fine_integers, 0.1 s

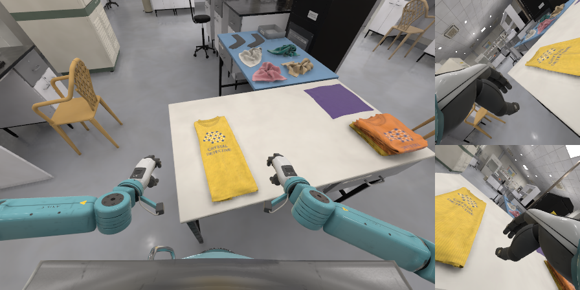R 396 -194 937, 38 1 -92, 92 1 38, 37, tips 15 21 124, 21 72 125, 4 73 125. L 389 215 937, 38 1 -93, -93 -2 -38, 37, tips 15 -21 124, 21 -72 125, 4 -73 125. Base. Head 0 52. Camera 115 -1 1448, 62 0 -79, 0 -100 0
39624,-19370,93691,19949,20219,4013,3670,1523,2087,12424,2092,7246,12530,367,7268,12519,38884,21484,93740,-20229,19880,-3883,3652,1515,-2108,12421,2093,-7249,12544,427,-7270,12537,0,0,0,1,9062

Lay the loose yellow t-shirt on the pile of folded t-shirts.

39659,-19319,93687,19946,20229,4017,3657,1529,2027,12427,2090,7229,12527,363,7277,12524,38932,21534,93701,-20238,19881,-3873,3639,1534,-2116,12423,2096,-7244,12546,431,-7265,12541,2031,-5079,957,-15,9064
